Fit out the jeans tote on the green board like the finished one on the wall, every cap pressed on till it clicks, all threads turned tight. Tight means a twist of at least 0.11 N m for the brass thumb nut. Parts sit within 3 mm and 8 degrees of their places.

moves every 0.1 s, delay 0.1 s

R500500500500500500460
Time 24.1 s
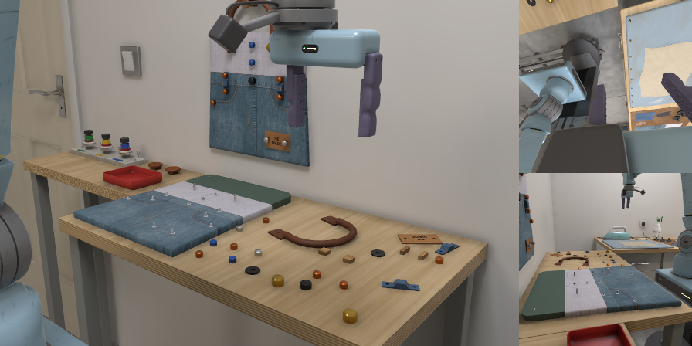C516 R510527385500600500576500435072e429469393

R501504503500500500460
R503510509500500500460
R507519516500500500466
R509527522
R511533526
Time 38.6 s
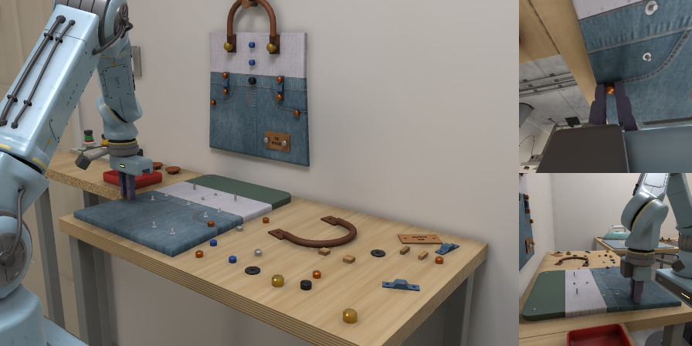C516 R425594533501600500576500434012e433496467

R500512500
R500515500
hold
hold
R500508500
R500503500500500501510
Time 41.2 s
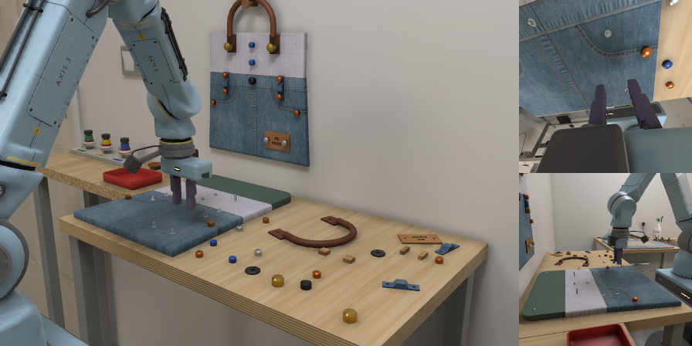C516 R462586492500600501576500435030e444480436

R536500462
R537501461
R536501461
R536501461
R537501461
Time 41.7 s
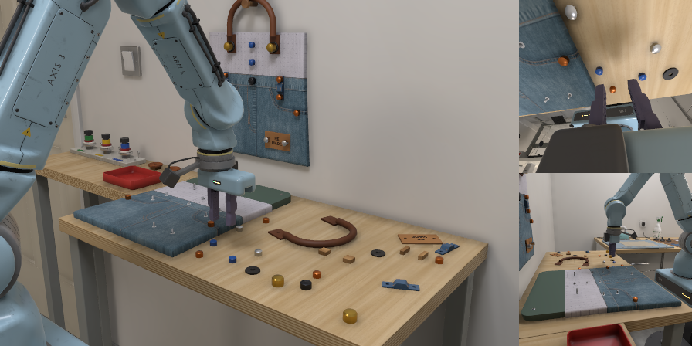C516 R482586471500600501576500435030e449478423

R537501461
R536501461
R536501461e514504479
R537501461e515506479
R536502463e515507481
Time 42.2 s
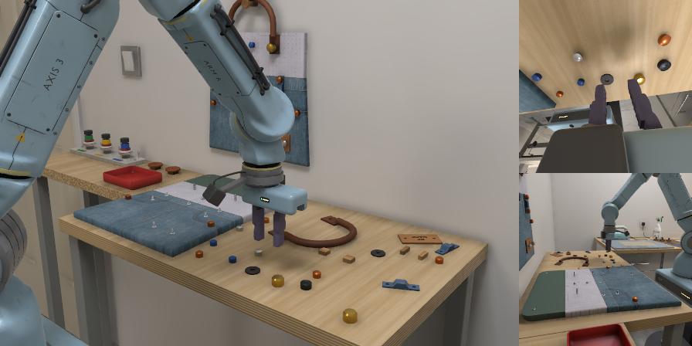C516 R503587448500600500576500435030e456479412

R533506465e517508483
R523515475
R513522486
R505521496
R501517499
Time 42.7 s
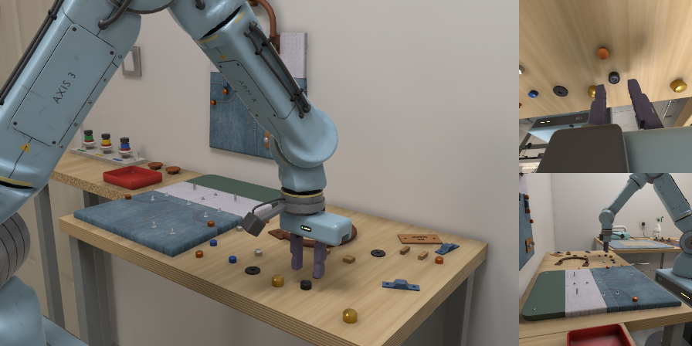C516 R515594435500600500576500435030e465484405

R499512500
R499508500
R500504500
hold
hold
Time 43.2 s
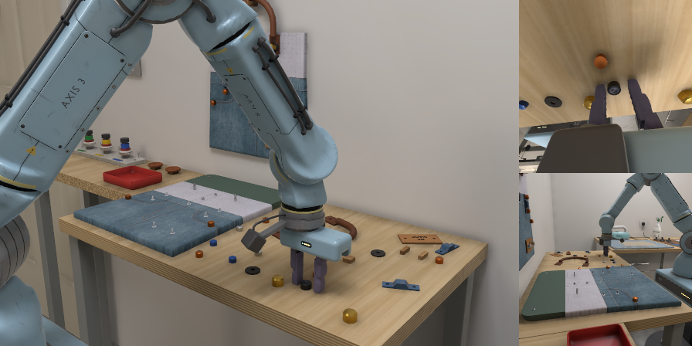C516 R515599435500600500576500435030e469487406

hold
hold
R500500500500500500471
hold
hold
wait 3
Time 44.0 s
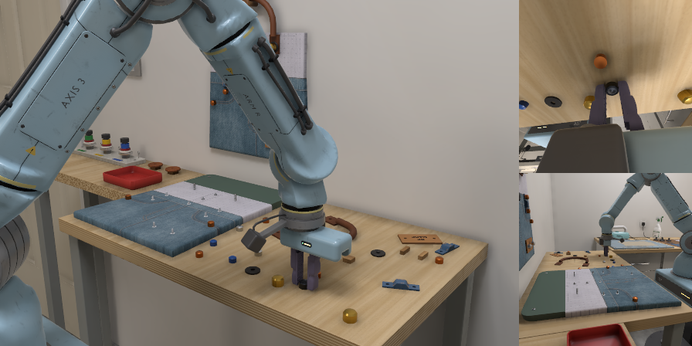C516 R515599435500600500576500435017e469487406

R500496500
R500488500
R497479505
R493471512
R486475523
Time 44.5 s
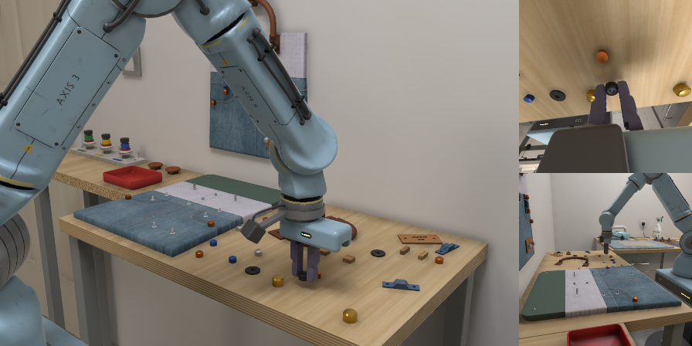C516 R515594435500600500576500434017e466484406

R478488534
R474497541
R473500543
R474500542
R473500543
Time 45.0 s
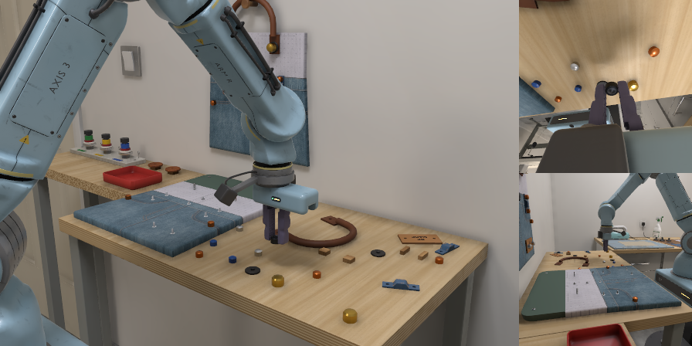C516 R504587454500600500576500435017e458481414

R473500542e495502520
R473500543e496503520
R474500542e496504522
R473500542e495504524
R473500543e495505525
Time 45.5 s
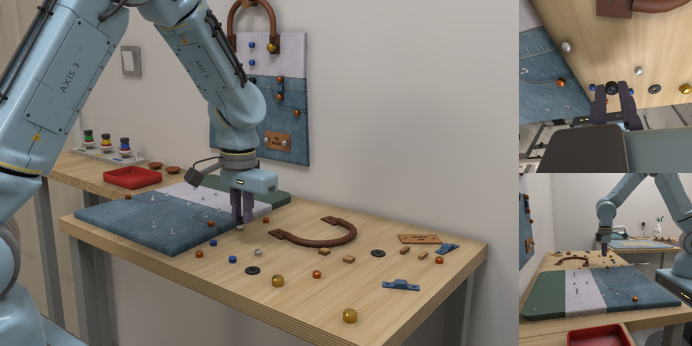C516 R489587477500600500576500434017e455482426

R473500542e495507525
R473501543
R473500543
R474500542
R474500541
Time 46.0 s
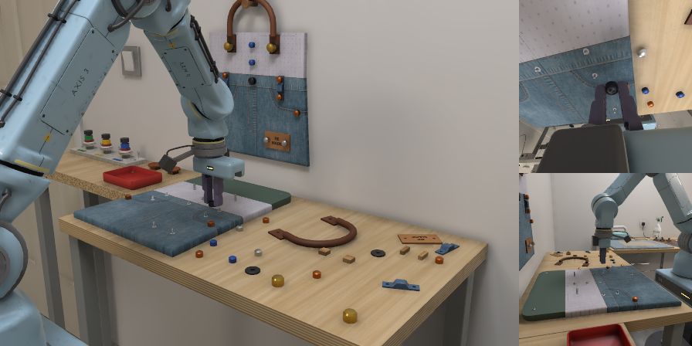C516 R474587501500600500576500434017e451486441

R474501541
R476500538
R482504529
R489509517
R496510507
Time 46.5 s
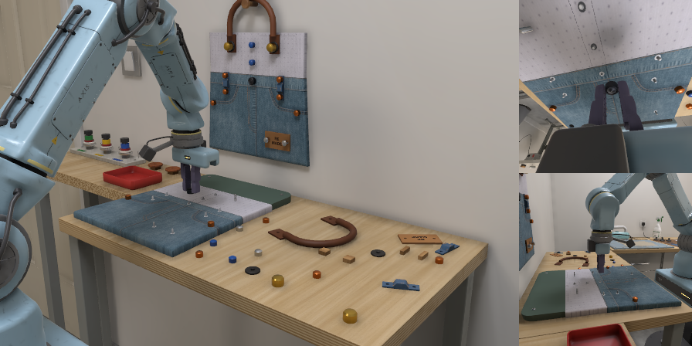C516 R461588522500600500576500435017e447492455

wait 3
R500500500
hold
hold
R501504500
R501507501
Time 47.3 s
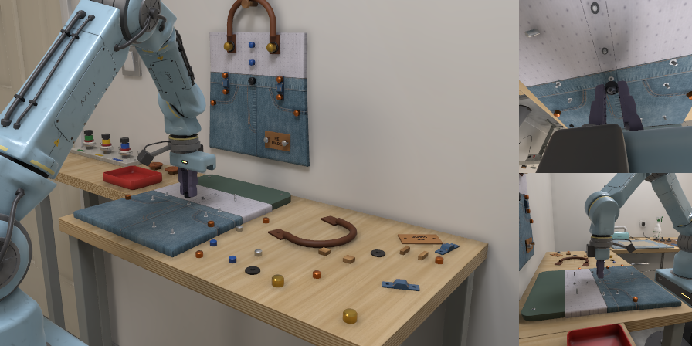C516 R460590524500600500576500435017e447494457

R501508501
R500506500
R500506500
R500506500
R500508500
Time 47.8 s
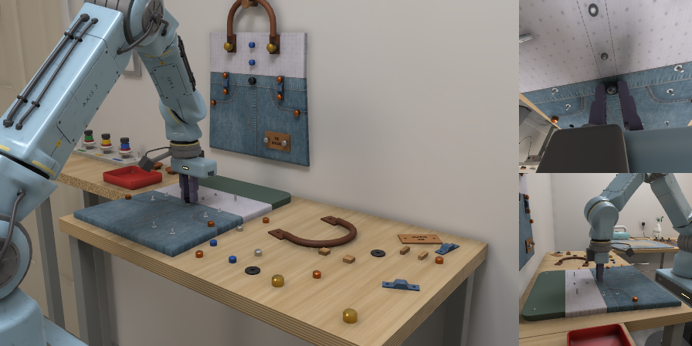C516 R460594524500600500576500434017e448495458

R501509500
R501513501
R501516501
R501515500
hold
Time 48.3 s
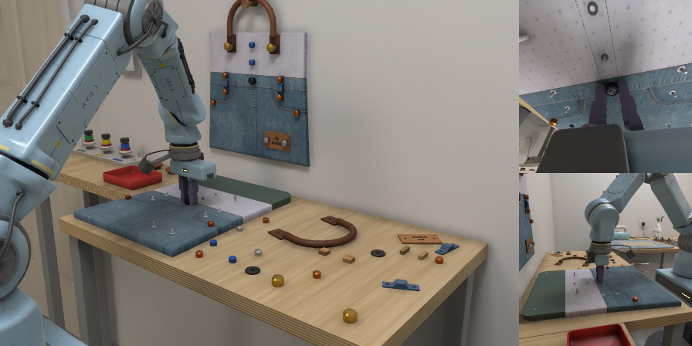C516 R460595524501600500575500434017e448496459

hold
R501508501
R501503501500500501510
R501502501500500500509
hold
hold
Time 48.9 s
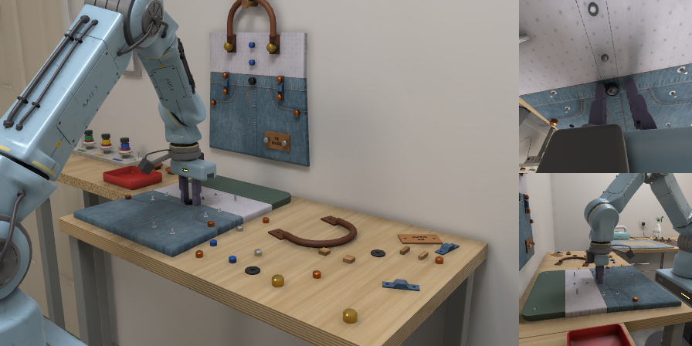C516 R460595524501600500576499434026e448496459

hold
hold
hold
R499494500
R499487500
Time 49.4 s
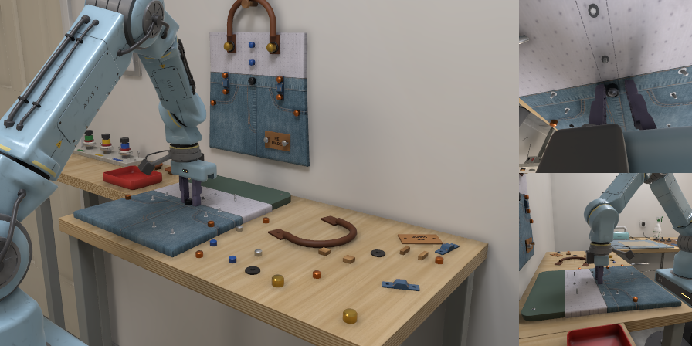C516 R460595524501600500576500434026e448496459

R500479499e500492490
R502477494e500489486
R509483478
R515493462
R520499453
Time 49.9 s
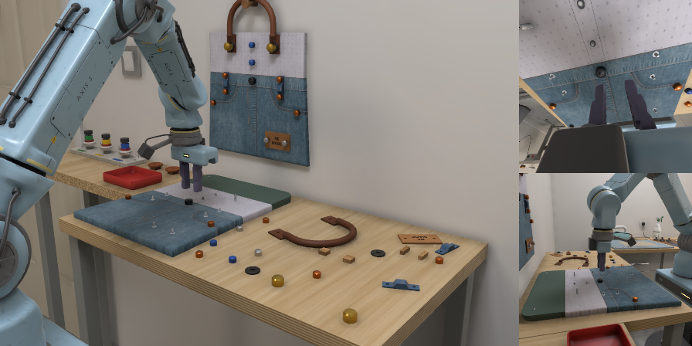C516 R462586518501600500576499434026e447490452

R519501453
R519502453
R520502452
R519501452
R519501453
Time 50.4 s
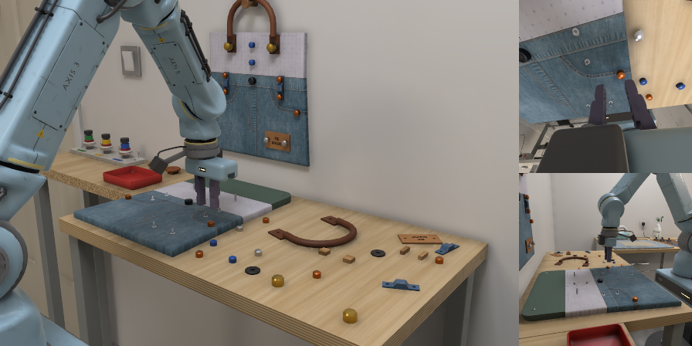C516 R473586491501600500576500435026e449482436

R519501453
R520502453
R519503453
R517507458
R512515471
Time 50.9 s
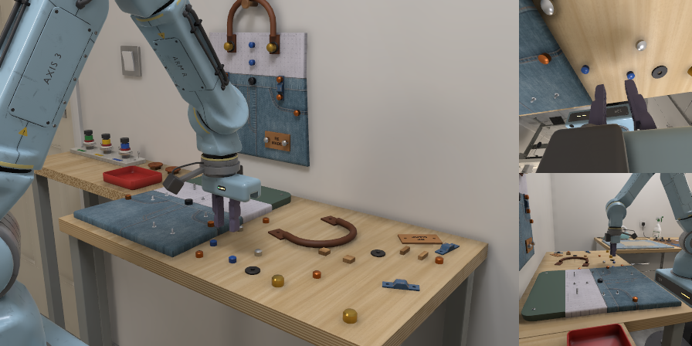C516 R484587465501600500576500434026e449477421

R507522484
R503521494
R500516499
R500512501
R500509500
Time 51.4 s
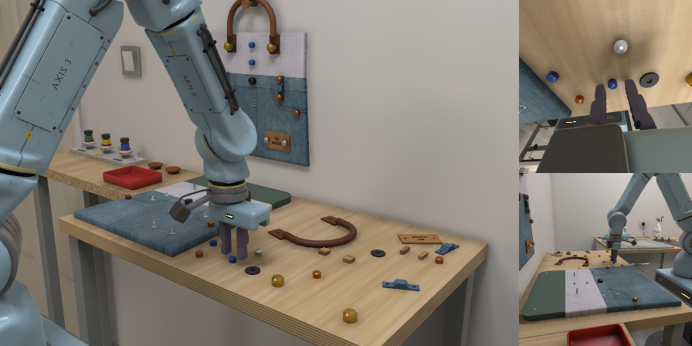C516 R486597459500600500576500435026e455480421

R500504500
hold
hold
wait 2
R500500500500500500474
hold
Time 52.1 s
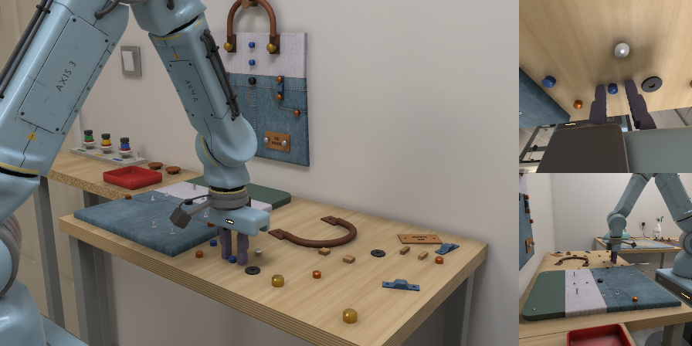C516 R486599459501600500576500435026e456481422

hold
hold
hold
hold
R500495500
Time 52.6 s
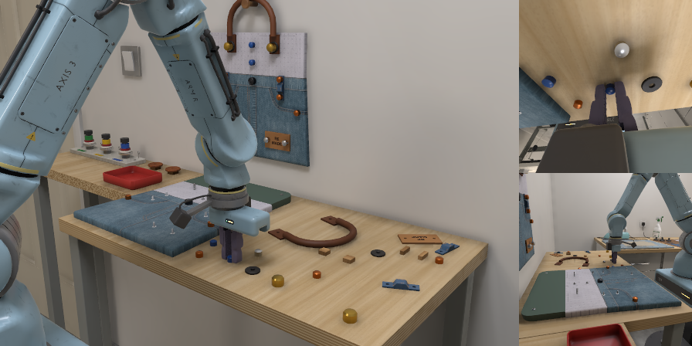C516 R486599459501600500576500435013e456481422

R500487500
R498478506e489492490
R496472516
R493476529
R489488542
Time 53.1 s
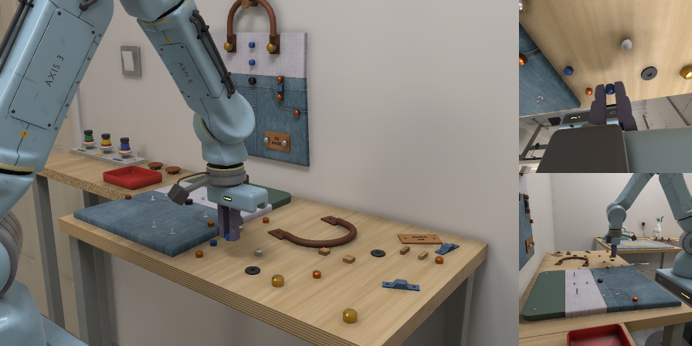C516 R485588463501600500575499434012e451478419

R487498549
R487501550
R487500551
R487500551
R486500551
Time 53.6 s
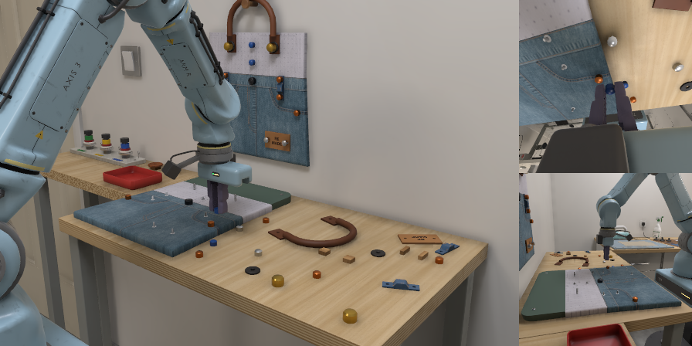C516 R478587490501600500576499434012e451482432

R486500551
R486501551
R487501551
R488500549
R488500545
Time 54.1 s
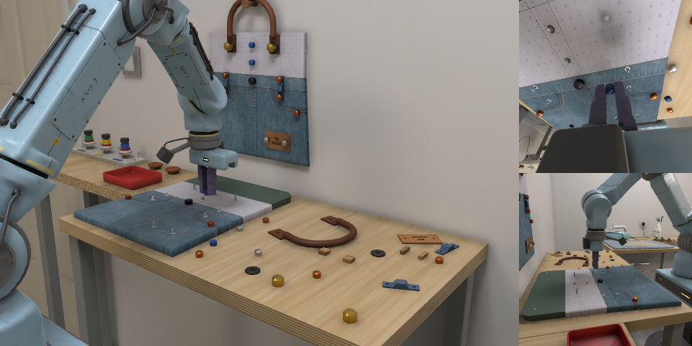C516 R471587518501600500576499434012e451491450

R490504535
R494510522
R498510510
R500505502
hold
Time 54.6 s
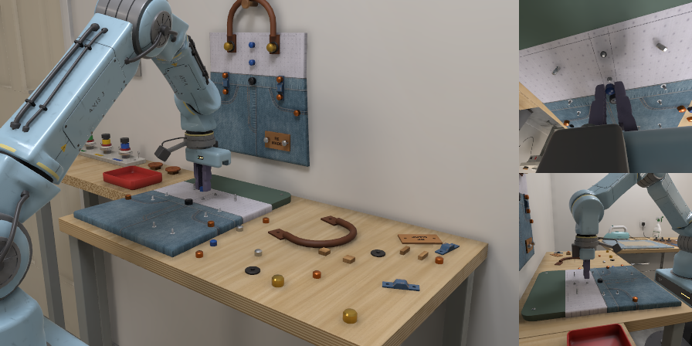C516 R467590532501600500575499434012e450499462

hold
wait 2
R500503500
R500507500
R500508500
R500507500
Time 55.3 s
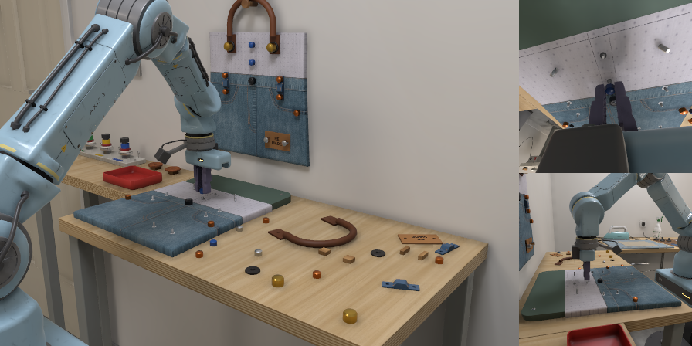C516 R467592532501600500576499435012e451500463

R500506500
R500506500
R500507500e505504500
R500509500
R500513500500500501500
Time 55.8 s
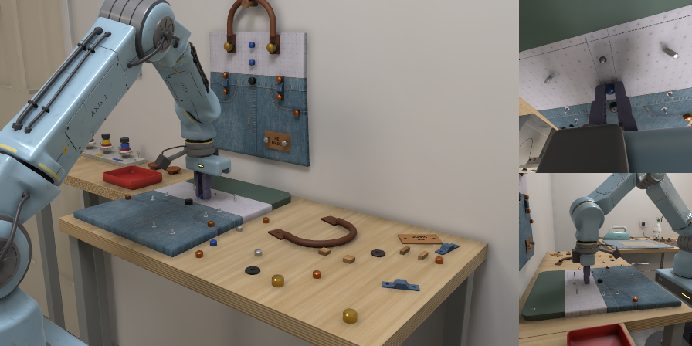C516 R467595532501600500576499434012e452501463

R500516500
hold
hold
R500509500
R500503500499500501510
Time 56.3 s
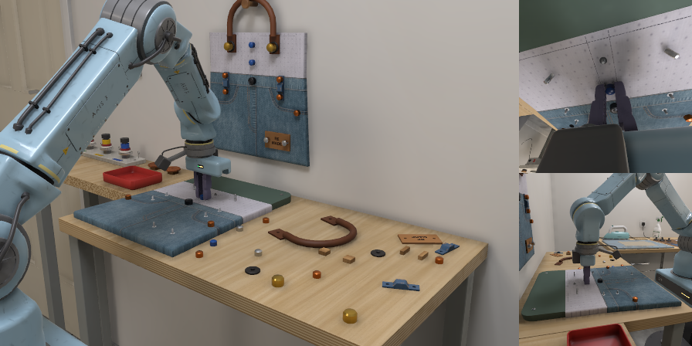C516 R467595532501600501576500435012e452502463

R500502500
hold
hold
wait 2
R499496500
R499489500
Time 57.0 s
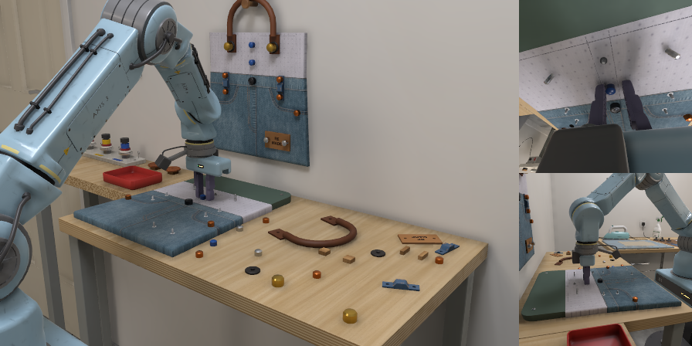C516 R467595532501600500576500435023e452502463

R499481499500501500500
R501477494500504500503
R505483479500512500500
R509493463500520500500
R511498455500525500500
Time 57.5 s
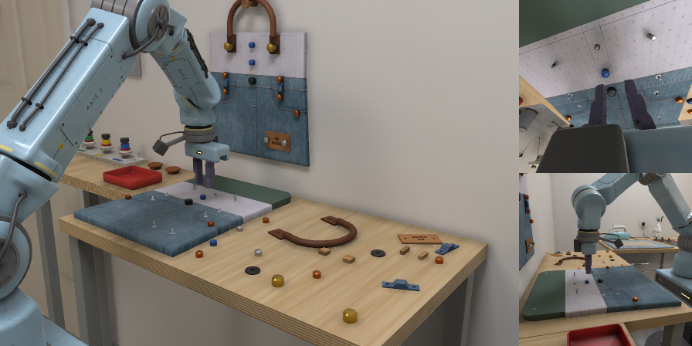C516 R468586528501600500570500428026e450496458

R511500453500526500500
R510501451500527500500
R511502451500527500500
R511502451500526500500
R511502453500526501500
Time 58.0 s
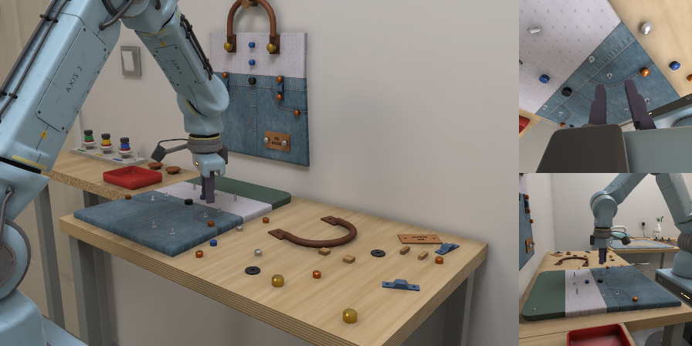C516 R474586501501600501526500404026e446484443

R510504454499525501500
R509508458499523500500
R507515471500516500500
R504521485500508500500
R502521495499503500500
